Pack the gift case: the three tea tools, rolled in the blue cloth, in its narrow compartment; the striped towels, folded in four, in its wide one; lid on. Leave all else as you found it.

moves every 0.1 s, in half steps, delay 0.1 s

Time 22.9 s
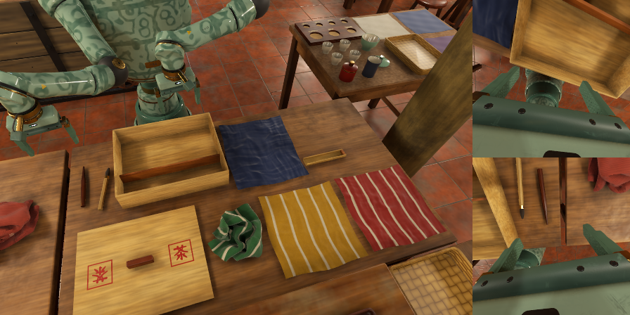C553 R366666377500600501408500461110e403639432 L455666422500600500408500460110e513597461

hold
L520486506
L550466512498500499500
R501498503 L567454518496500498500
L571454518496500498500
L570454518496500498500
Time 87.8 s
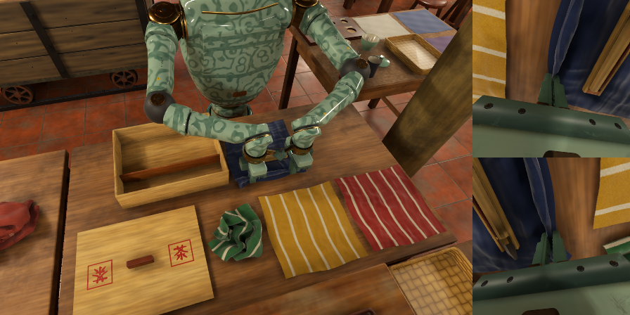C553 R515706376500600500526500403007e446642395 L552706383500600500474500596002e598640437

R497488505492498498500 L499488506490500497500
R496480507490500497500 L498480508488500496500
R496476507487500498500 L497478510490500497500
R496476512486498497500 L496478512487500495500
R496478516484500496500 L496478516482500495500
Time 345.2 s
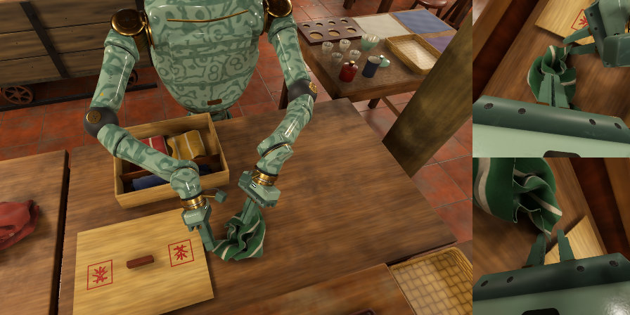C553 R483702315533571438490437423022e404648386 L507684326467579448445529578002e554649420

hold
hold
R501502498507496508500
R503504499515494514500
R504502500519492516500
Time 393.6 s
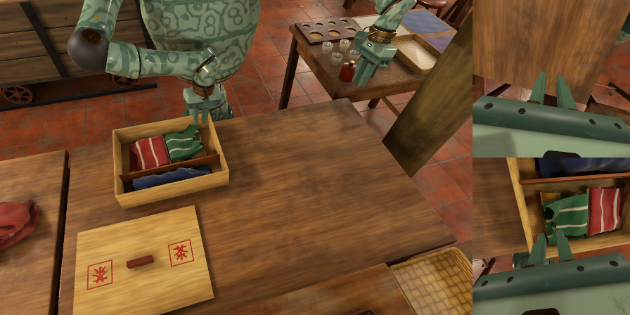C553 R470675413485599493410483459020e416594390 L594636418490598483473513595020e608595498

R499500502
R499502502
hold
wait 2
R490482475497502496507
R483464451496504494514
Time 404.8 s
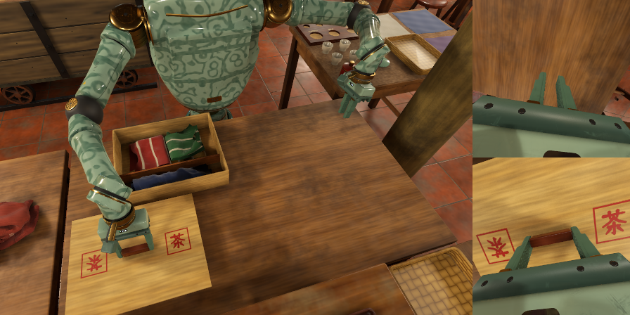C553 R434691309507597475403500474070e396638387 L594668418491598483473514595020e611622499

R499452502e516464508 L500454500e496470498
R499458502e516464508 L500460500e496470498
R502460501e516462508 L499462502e496468500
R500460500e516462508 L499462502e496468500
R501460503e516462508 L500462500e496468498
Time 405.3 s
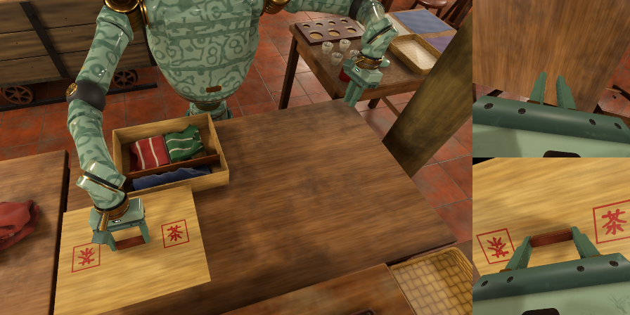C553 R434678309507597475403500474070e401628389 L594656418490598483473514595020e610614498

R499460502e519460507 L500460500e496466498
R499464502e523462507 L499464502e496464500
R499474502e525464508 L499474502e496466500
R502488501500500500500e520484506 Le498482499
hold
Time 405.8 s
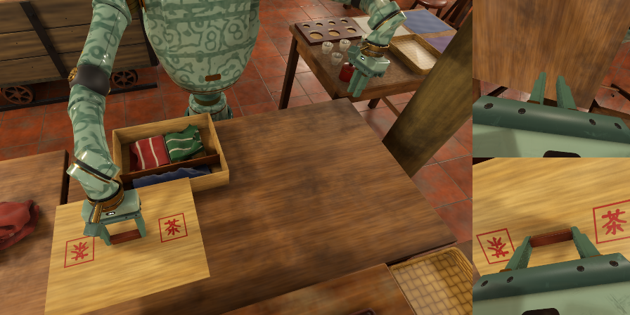C553 R434669309507597475403500474070e407617392 L594646418490598483473514595020e609604498

L500500500502500501500
R500494500
L499496502
hold
R503498521
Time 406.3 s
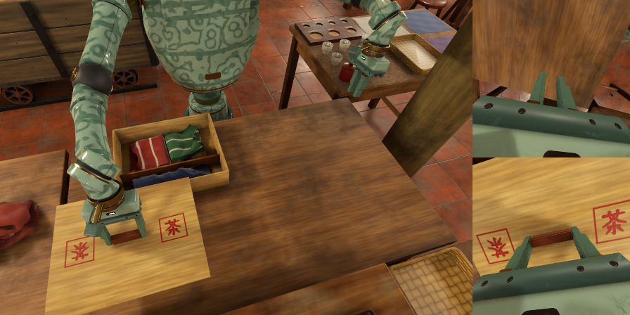C553 R434669309507597475403500474070e408617392 L594646418490598484473513595020e609604498

R509500549
R510500564
R511500566
R512502565
R512502565
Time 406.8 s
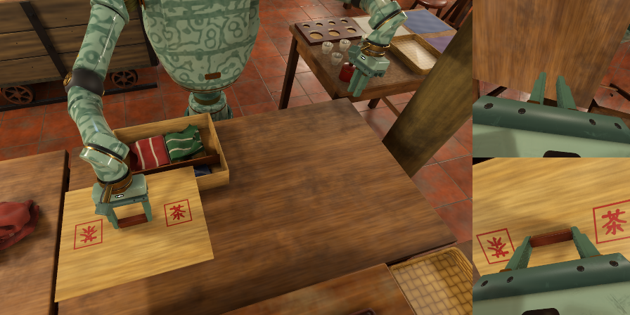C553 R435669320506596475403500474070e397626398 L594646418490598484473513595020e609604498

R512502565502498501500
R512502565
R512502565
R514502565
R511502566
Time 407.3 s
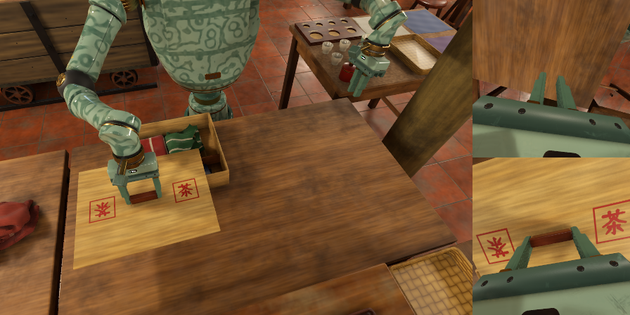C553 R439671339506597475404499474070e387632404 L594646418490598484473513595020e609604498

R511502566
R508502563
R508504560
R507506557
R505506556
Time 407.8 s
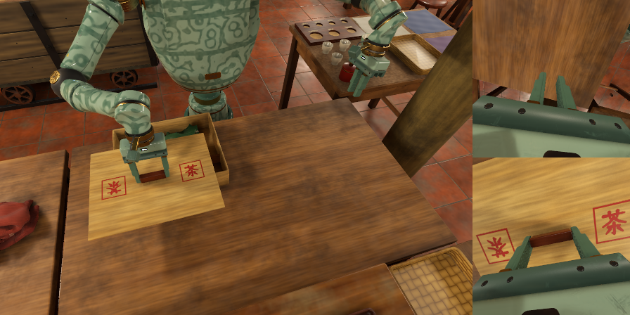C553 R441672356506597475404499473070e380634410 L594646418490598484473513595020e609604498

R504506558
R504506558
R507504557
R505504556
R504506558
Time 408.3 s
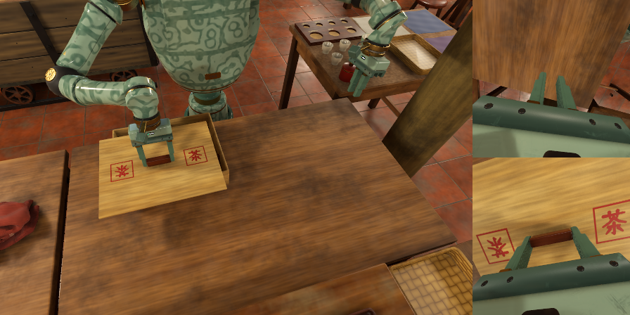C553 R443674372506597475404499474070e374635414 L594646418490598484473513595020e609604498

R504506558
R505506556e495512515
R506506555
R504508540
R503510521
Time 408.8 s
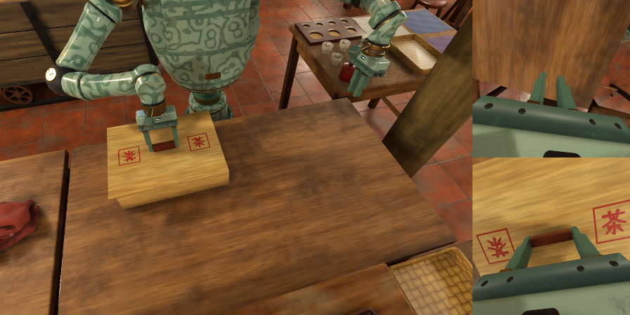C553 R444676388506597475404499474070e372637418 L594646418490598484473513595020e609604498

R501512512
R500512509
R500510509
R501510512
R500506509
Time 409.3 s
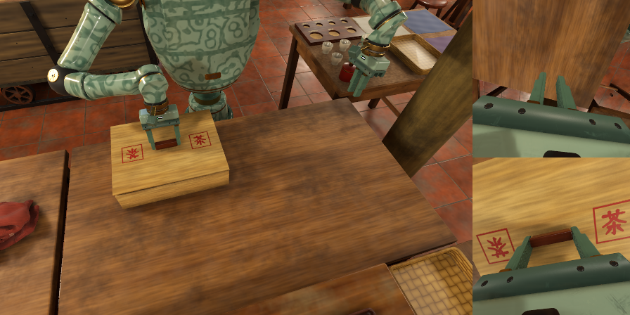C553 R444680391506597475404500474070e371639421 L594646418490598484473513595020e609604498

hold
hold
R497498501
R496500500
R497500501
hold
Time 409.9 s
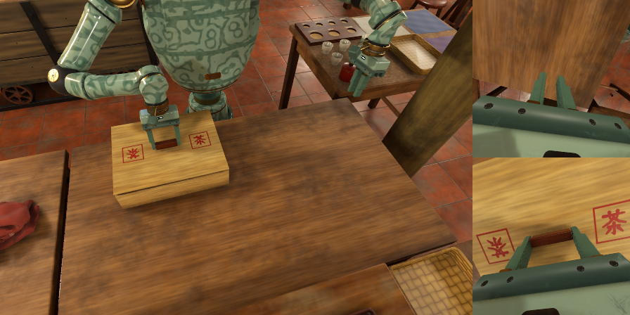C553 R444681392506597475404500473070e371639422 L594646418490598484473513595020e609604498

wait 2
R499500502
R499502502
R499502502
R500502500
R500502500
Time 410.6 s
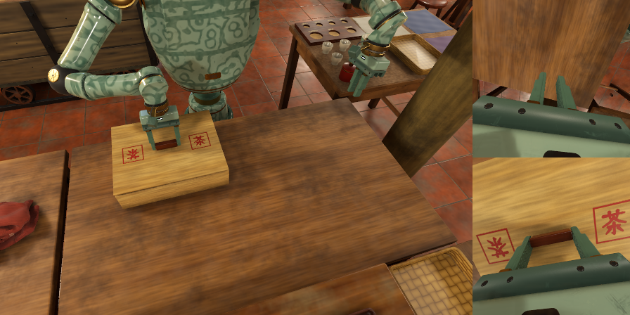C553 R444682393506597476404500473070e371639422 L594646418490598484473513595020e609604498

R499502502
R499502502500498500500
R500502500
R500502500
R499502502
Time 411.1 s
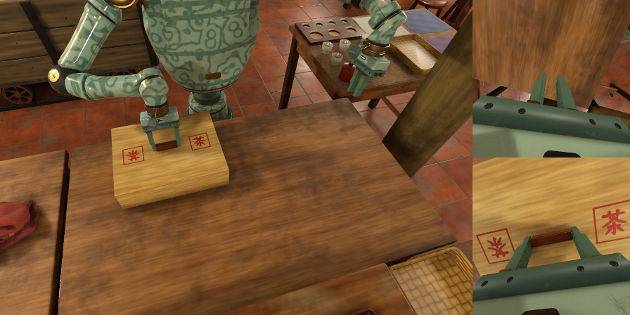C553 R444683392507597476404500472070e370640423 L594646418490598483473513595020e609604498

R499498502
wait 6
R500500500
R500502500
R500504500
hold
hold
R500506500
hold
R500504500
hold
hold
hold
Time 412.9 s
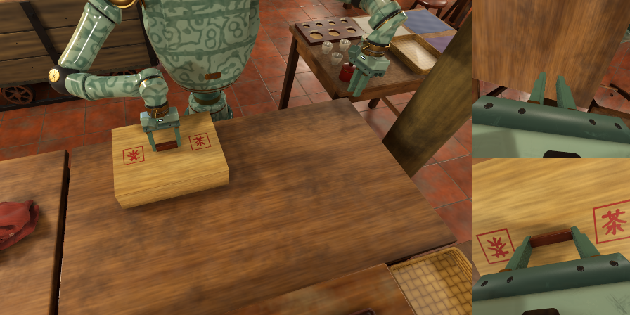C553 R444683393507597476404500473070e370640423 L594646418490598483473513595020e609604498

L486494497498500513500
L472488497495502527500
L470486498495504531500
L471486496496502529500
L469486495495502531500
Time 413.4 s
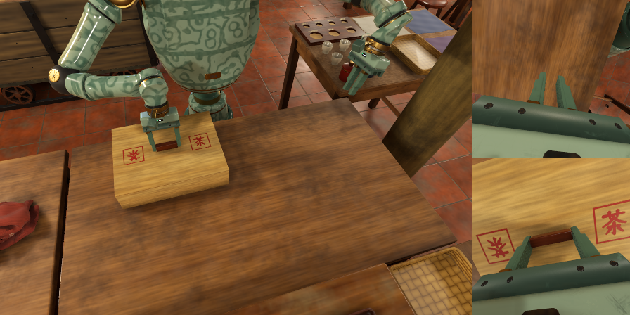C553 R444683393507597476404500473070e370640423 L589644418475595481472511595020e609604499

R500506500 L469486495495502531500
L468484497495502531500
R500504500 L468484497495502531500
L471484496495502531500
L472486497497502528500
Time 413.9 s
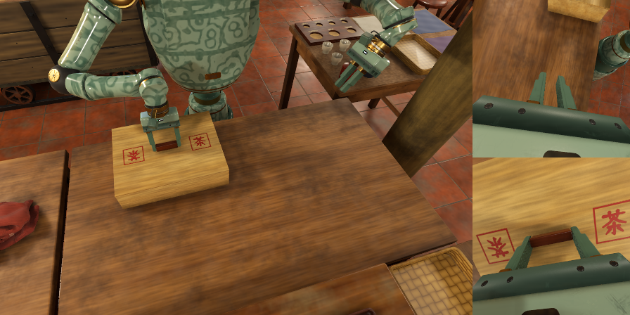C553 R444683393507597475404500473070e370640423 L580640417448582478471507595020e609604500

L483490498498502517500
hold
R500506500
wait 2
R500504500
L500502500
hold
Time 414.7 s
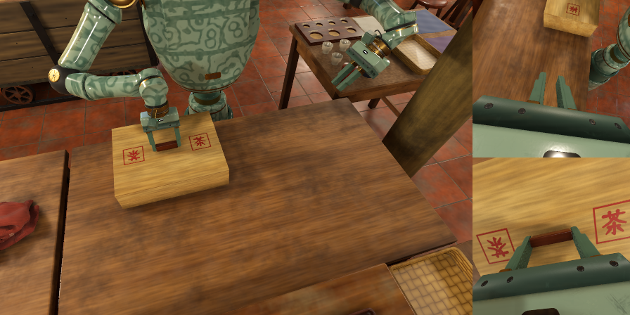C553 R444683393507597475404500473070e370640423 L577638416437574477471505596020e609605500

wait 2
R500508500 L498500499
R500514500
R500518500
R498522499
R498524499
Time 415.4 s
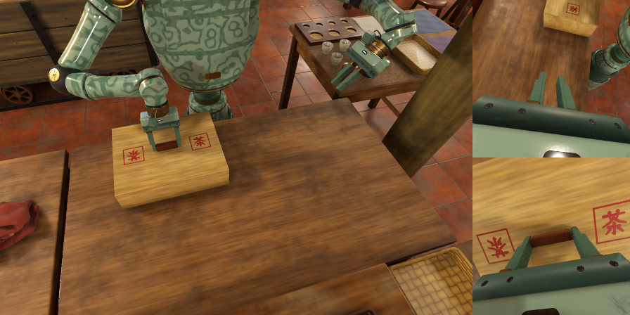C553 R444683393507597475404500473070e370640423 L576638416437574477471505596020e609605500

hold
hold
R500522500
hold
R500524500
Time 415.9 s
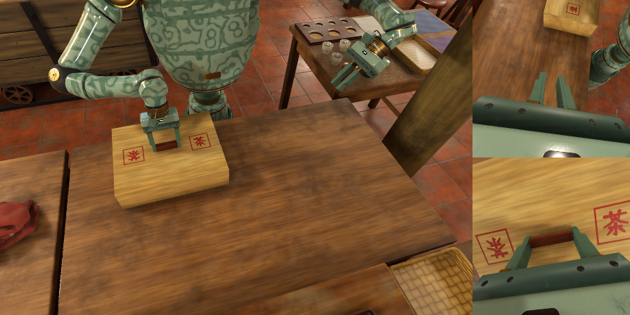C553 R444684393508596475404500473070e370640423 L576638416437574477471505596020e609605500

hold
R500526500
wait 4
R499500497500500500500
hold
R501500498 L500498500
hold
hold
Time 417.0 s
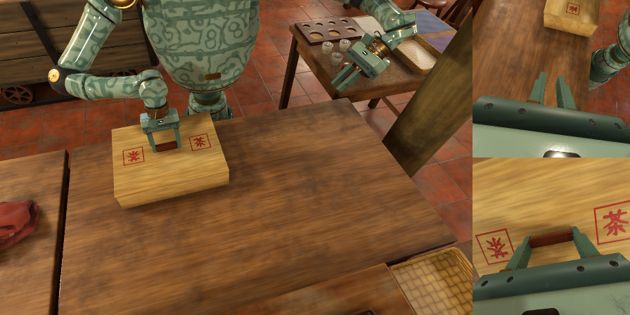C553 R444684392508596475404500472070e370640423 L576638416437574477471505596020e609605500

hold
hold
R500498500
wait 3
R499500502500500500525
hold
R499500502
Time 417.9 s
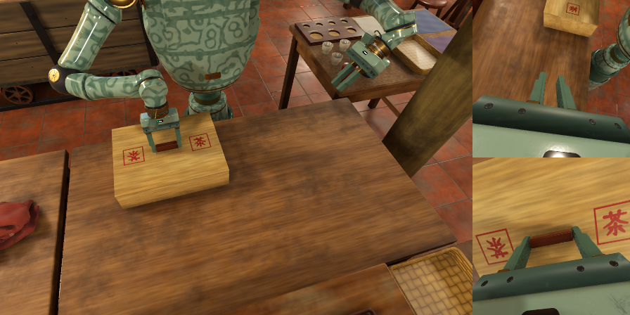C553 R444684392508596475404500472090e370640423 L576638416437574477471505596020e609605500

hold
hold
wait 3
R498502504502500501503 L500500500500500500513
R497500505501502503504 L500500500500500500527
R499492506
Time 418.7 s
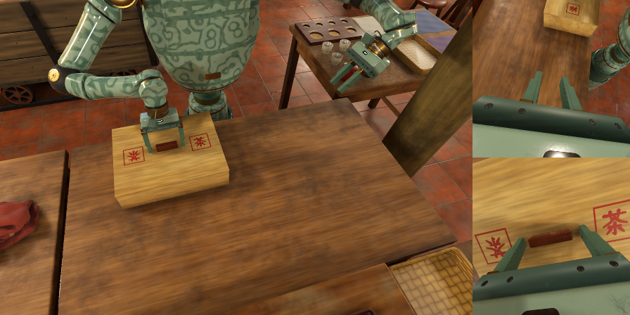C553 R444684392507597475404500473097e370640423 L576638416437574477471505596033e609605500

R500482504502500501500 L499498502500500500513
R498474504 L499498502
R496470503500500500505 L500500500500500500517
R487462495502500501500 L500500500
R475452487504500502503 L500500500500500500516
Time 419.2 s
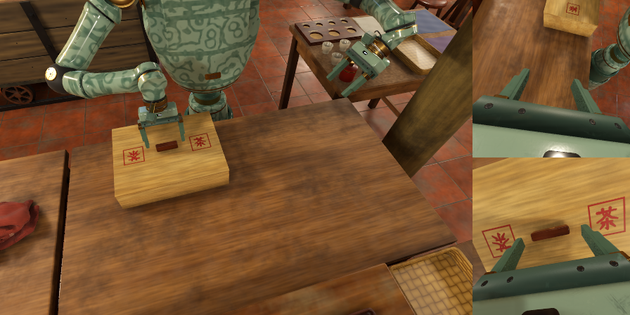C553 R443679393507597476404500473104e370638421 L576638416437574477471505596077e609605500

R471450485505500503500
R471450487505502503503 L499498502500500500517
R471450487506502501500
R465450485
R452458480504500502500
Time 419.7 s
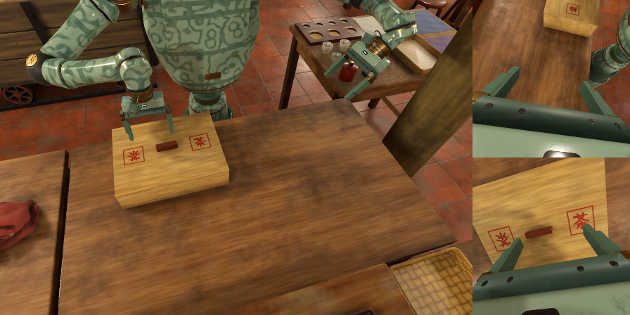C553 R435664389505598480404499474110e364626417 L577638416437574477471505596110e609605500

R438468477
R431472476502502501500e456460534
R431472476
R430472475502500501500 L500500500
R430472475504500502500
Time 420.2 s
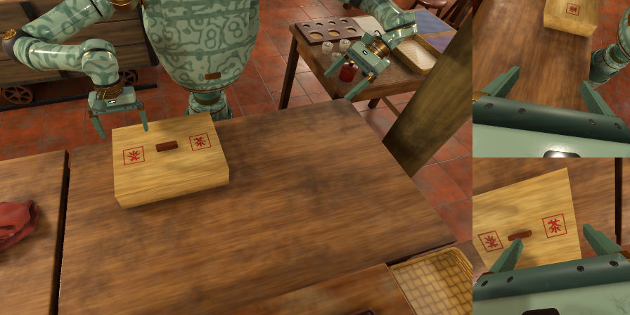C553 R418655383504598482403499474110e353614424 L576638416437574477471505596110e609605500

R430472478
R434474480502500501500
R460482486
R488494496500500500500
hold
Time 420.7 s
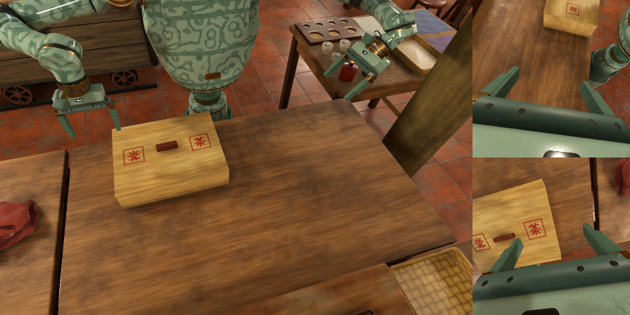C553 R403649377503599484404499474110e345601432 L576638416437574477471505596110e609605500

R500500500
hold
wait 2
R499502502 L499498502
hold
hold
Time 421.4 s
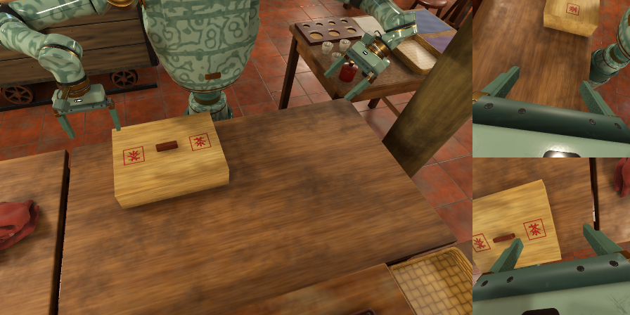C553 R403650377503599484403499474110e345601432 L576638416437574477471505596110e609605500

hold
hold
hold
hold
hold
